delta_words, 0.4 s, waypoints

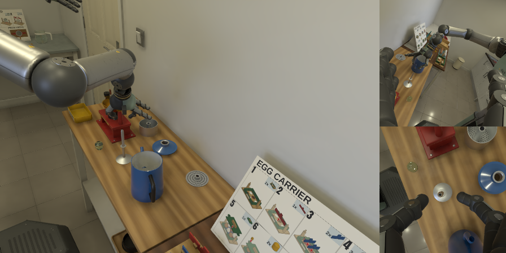R -223 549 908, -13 89 44, 96 0 29, 40, tips 0 -30 145, 23 101 130, 0 28 146, -23 101 130. L -529 182 1226, 63 12 -77, -67 -43 -61, 126, tips 0 76 145, 23 -74 147, 0 -74 147, -23 -74 147. Base. Camera 773, 4 54 84, 100 -7 0

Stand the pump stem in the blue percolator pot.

R down 21 tipaway 0 open 1t500500500i500502499m500499500r500502499 L right 0 tipaway 0 B500500500
